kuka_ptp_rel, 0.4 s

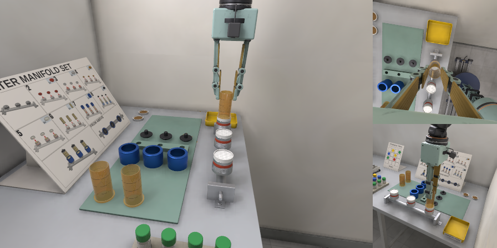R joints 40 32 116 0 32 50, 549 -430 186, 0 0 -100, -100 -1 0, 42. Torso joints 147. Camera 582 267 389, 13 -90 -43, -99 -15 2

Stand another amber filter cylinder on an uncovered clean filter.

PTP_REL {A1 -0.01, A2 -0.12, A3 -0.05, A4 -0.01, A5 0.15, A6 0.01}
GRIP(54.5)
